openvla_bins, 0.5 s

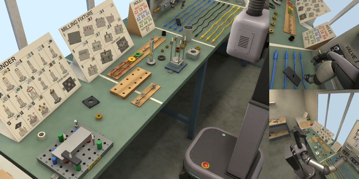R 274 -523 1955, 0 76 65, -100 4 -6, 37, tips 13 14 104, 20 64 105, 5 64 105, -8 34 55. Base. Camera 1819, -1 -76 -65

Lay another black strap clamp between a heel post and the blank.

137 157 152 128 131 128 121 128 128 128 128 128 128 128 128 128 128 128 128 128 128 128
